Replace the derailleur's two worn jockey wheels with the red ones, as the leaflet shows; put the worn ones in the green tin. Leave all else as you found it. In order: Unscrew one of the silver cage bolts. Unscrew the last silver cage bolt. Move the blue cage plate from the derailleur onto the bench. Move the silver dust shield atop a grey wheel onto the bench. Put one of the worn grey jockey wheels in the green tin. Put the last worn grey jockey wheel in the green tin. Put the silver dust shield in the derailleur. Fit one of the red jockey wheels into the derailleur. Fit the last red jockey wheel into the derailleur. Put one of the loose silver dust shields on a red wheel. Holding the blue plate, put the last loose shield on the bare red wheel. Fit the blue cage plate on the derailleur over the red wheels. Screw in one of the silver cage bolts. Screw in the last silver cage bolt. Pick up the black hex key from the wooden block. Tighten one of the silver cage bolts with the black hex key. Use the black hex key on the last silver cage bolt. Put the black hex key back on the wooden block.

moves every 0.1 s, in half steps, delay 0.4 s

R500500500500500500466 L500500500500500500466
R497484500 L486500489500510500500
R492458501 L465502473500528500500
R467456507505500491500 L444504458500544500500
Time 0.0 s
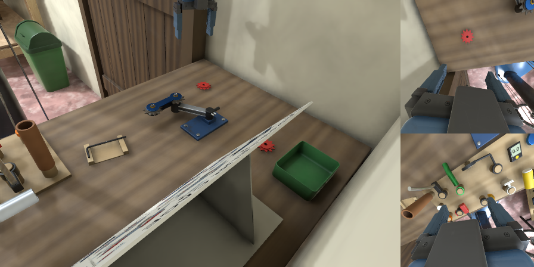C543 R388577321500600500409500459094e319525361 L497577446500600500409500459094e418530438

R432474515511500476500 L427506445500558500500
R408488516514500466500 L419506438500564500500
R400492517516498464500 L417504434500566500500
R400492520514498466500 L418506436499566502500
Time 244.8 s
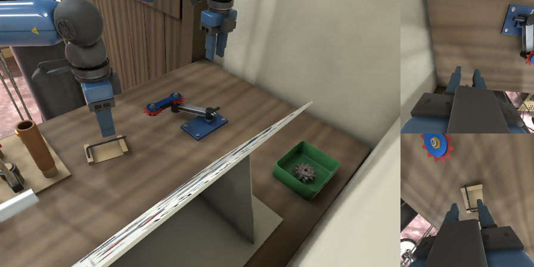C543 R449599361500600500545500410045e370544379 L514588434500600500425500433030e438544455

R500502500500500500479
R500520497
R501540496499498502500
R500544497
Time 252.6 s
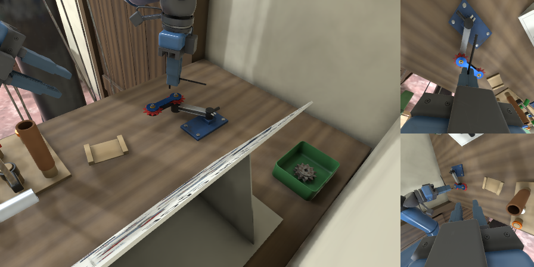C543 R441562346556569546452572449026e364545382 L487587391497600497479497402004e443544456

hold
hold
L497506500
L497510500
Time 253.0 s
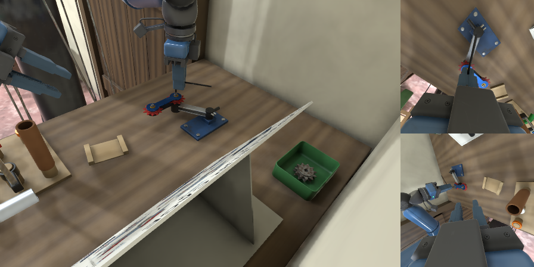C543 R441562346556569546452572449026e364545382 L489591393500600501482501402004e443544456

L500508500
L501506498
hold
L503506500
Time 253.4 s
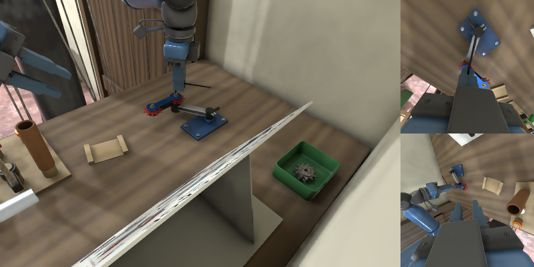C543 R441562346556569546452572449026e364545382 L488592392500600501482501402004e443544457

L503506502
L502506504
L499504504
L498504503500500500500
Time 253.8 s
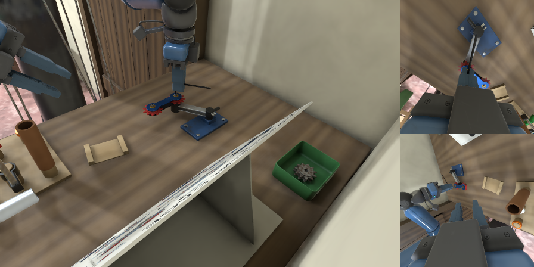C543 R441562346556569546452572449026e364544382 L488592392500600501482501402004e443544456

L496504502
L494504501
L496504499
L497504498
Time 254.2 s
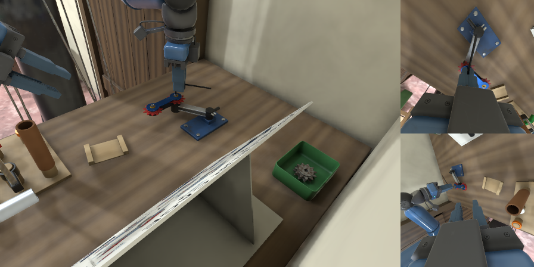C543 R441562346556569546452572450026e364545382 L489592393500600500482500402004e442544457

L498504496
L500504497
L501504498
L503504500
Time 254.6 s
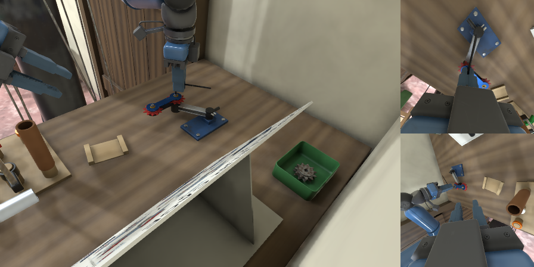C543 R441562346556569546452572449026e365545382 L489592393500600500482500402004e443544457

L503504502
L502504504
L499504504
L498504506
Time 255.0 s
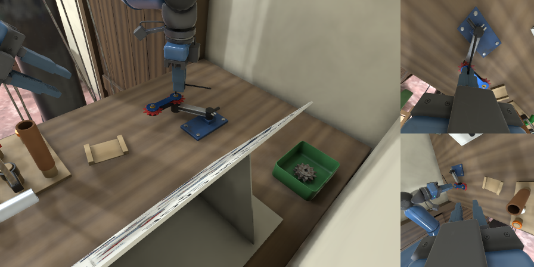C543 R441562346556569546452572449026e364545382 L489592392500600500482500402004e443544456

L495504503
L493504502
L493504499
L492504497
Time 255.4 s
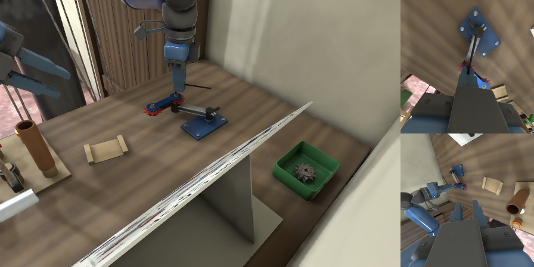C543 R441562346556569546452572450026e364545382 L489592393500600499482499402004e442544457

L497504495
L499504494
L500504497
L499504502
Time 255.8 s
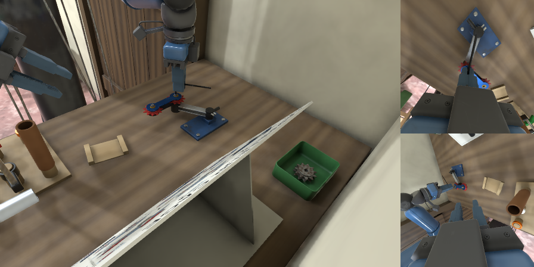C543 R441562346556569546452572449026e365545382 L489592393501600500482500402004e442544457

hold
hold
hold
L498506499500516500500
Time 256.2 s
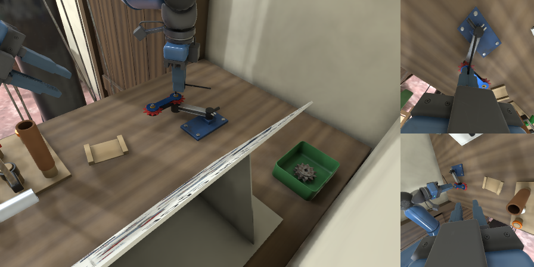C543 R441562346556569546452572449026e364545382 L489592392500600500482500402004e443544457

L498508499500532500500
L498508499500536500500
L498508499500536500500
L497504498500536500500
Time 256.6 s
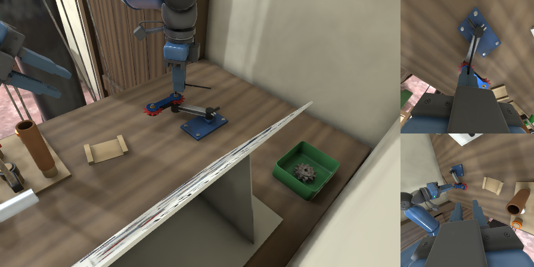C543 R441562346556569546452572449026e364545382 L489592392500600500477500403004e443544457

L497502498500536500500
L498502499499538502500
L498502499499538502500
L498502499500536500500
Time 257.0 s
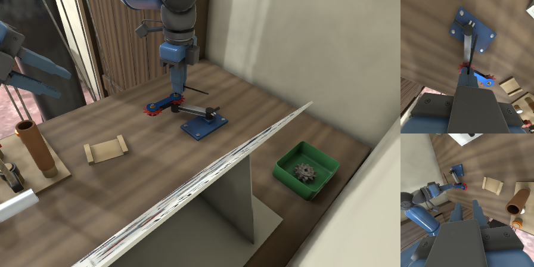C543 R441562346556569546452572450026e364545382 L488593392501600500451500413004e442544457

L498502499501536498500
L498502499501530498500
L498502499500520500500
L497502500500516500500
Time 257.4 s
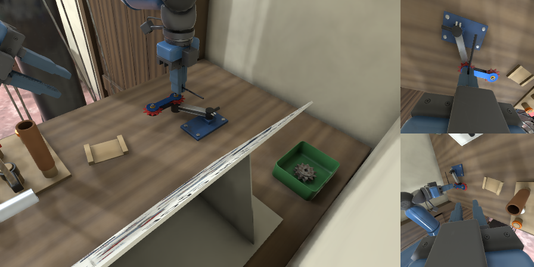C543 R441562346556569546452572449026e364545382 L488593391500600500430500429004e443544456

L497502500500516500500
L497502500501516498500
L497502500501516498500
L497502500500516500500
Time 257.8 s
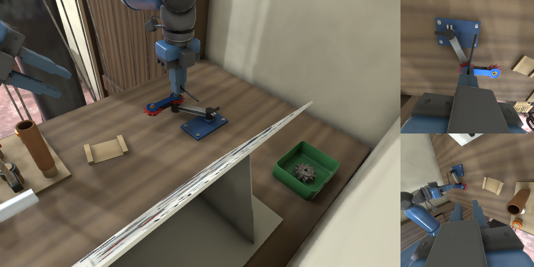C543 R441562346556569546452572449026e364545382 L488593391500600500420500440004e443544456

L497502500500516500500
L497502500500516500500
L497502500501516498500
L497502500501516498500
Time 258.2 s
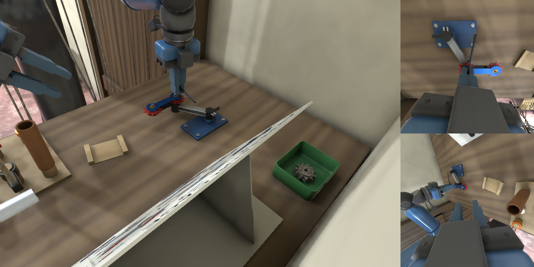C543 R441562346556569546452572449026e365545382 L488593391500600500415500448004e443544456

L497502500500518500500
L497502500500526500500
L497502500500536500500
L497502500500540500500
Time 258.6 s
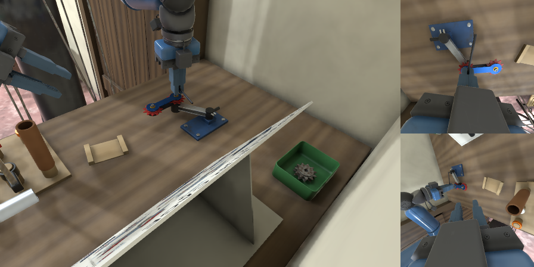C543 R441562346556569546452572449026e364545382 L487593391500600500410500456004e443544456

L497502500501540498500
L497502500500532497500
L497502500498522499500
L499502502500518500500
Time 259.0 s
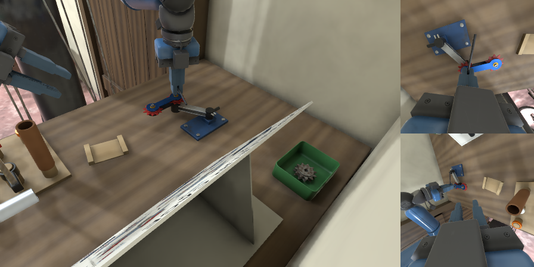C543 R441562346556569546452572449026e364545382 L487593391499600500403499476004e443544456

L499502502500516500500
L499502502500516497500
L499502502501520498500
L497502500500528500500
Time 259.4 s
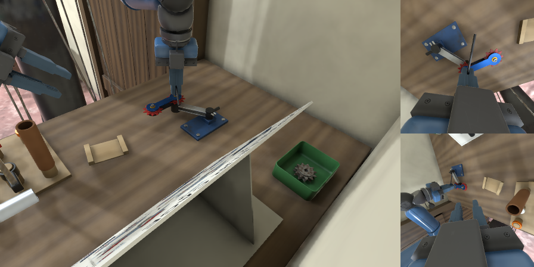C543 R441562346556569546452572449026e364545382 L487593391499600500400499491004e443544457

L500500500500500500500
hold
hold
hold
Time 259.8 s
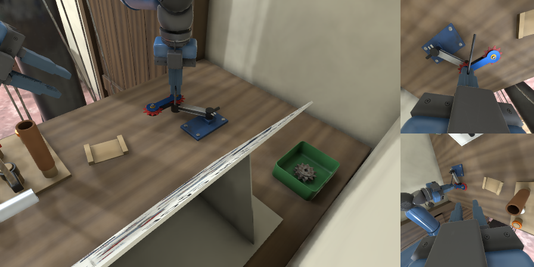C543 R441562346556569546452572449026e364545382 L486593391500600499400500503004e443544457

hold
L500500500500498500500
L502500501500488500500
L502498501500480500500
L502490501500486500500
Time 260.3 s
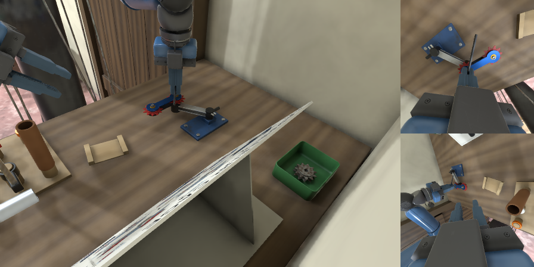C543 R441562346556569546452572449026e364545382 L486593391500600500400500498004e443544457

L498484499500492500500
L492484491500476500500
L482488484500456500500
L473490473500434500500
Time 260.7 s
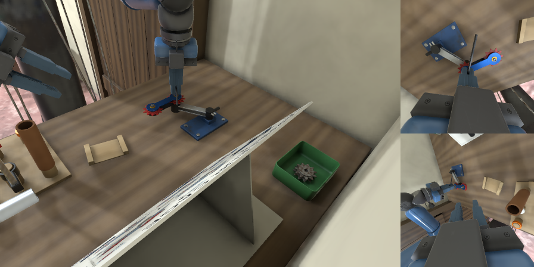C543 R441562346556569546452572450026e364545382 L487592391500600500401500489004e443544457

L466492466500418500500
L466500463502412501500
L466508466502416501500
L474510475499434502500
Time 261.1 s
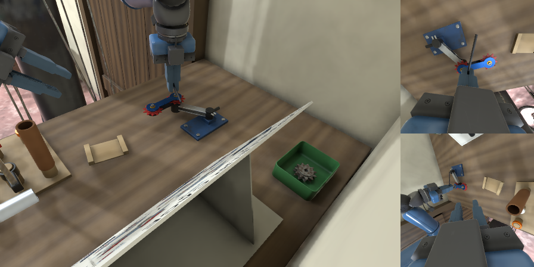C543 R441562346556569546452572449026e364545382 L483589387500600500410500457004e444545456

L482508484497456500500
L492504491498478499500
L498500499500494500500
hold
